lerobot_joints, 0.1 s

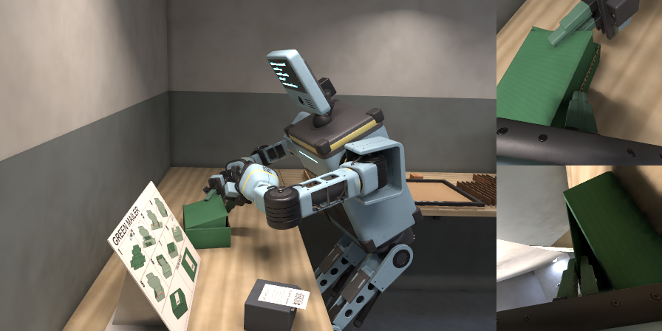R joints 63 62 -55 120 81 -9 -100, 514 -146 98, 57 80 -20, -27 -5 -96, 6. L joints 108 22 -88 118 -124 64 15, 451 -66 91, 32 -51 -80, -95 -15 -28, 0. Torso joints 377. Base. Camera 734 1325 631, -24 -94 -25, -97 24 3
{"right_j1.pos": 62.9, "right_j2.pos": 61.9, "right_j3.pos": -55.1, "right_j4.pos": 120.3, "right_j5.pos": 81.5, "right_j6.pos": -9.2, "right_j7.pos": -99.8, "right_grip.pos": 6, "left_j1.pos": 107.8, "left_j2.pos": 21.9, "left_j3.pos": -87.7, "left_j4.pos": 117.8, "left_j5.pos": -124.3, "left_j6.pos": 64.5, "left_j7.pos": 14.5, "left_grip.pos": 0, "t1.pos": 376.6, "forward.pos": 0.0, "left.pos": 0.0, "turn_left.pos": 0.0}

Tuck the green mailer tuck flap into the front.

{"right_j1.pos": 63.3, "right_j2.pos": 62.0, "right_j3.pos": -55.8, "right_j4.pos": 120.1, "right_j5.pos": 82.9, "right_j6.pos": -9.6, "right_j7.pos": -101.1, "right_grip.pos": 0, "left_j1.pos": 108.0, "left_j2.pos": 21.9, "left_j3.pos": -87.6, "left_j4.pos": 117.7, "left_j5.pos": -124.4, "left_j6.pos": 64.5, "left_j7.pos": 14.5, "left_grip.pos": 0, "t1.pos": 376.6, "forward.pos": 0.1, "left.pos": 0.0, "turn_left.pos": 0.0}
